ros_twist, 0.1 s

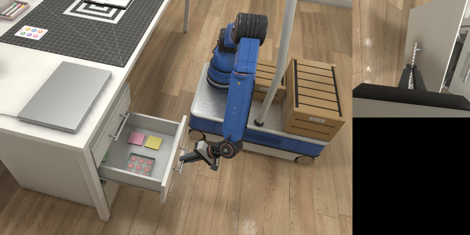R 369 659 54, 73 1 -69, 69 0 73, 12. Camera 275 1417 1247, 12 -64 -76, -97 -25 5

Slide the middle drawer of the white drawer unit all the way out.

twist: {linear: {x: -0.230, y: 0.006, z: 0.000}, angular: {x: -0.03, y: 0.26, z: 0.01}}
gripper: {position: 0.000}
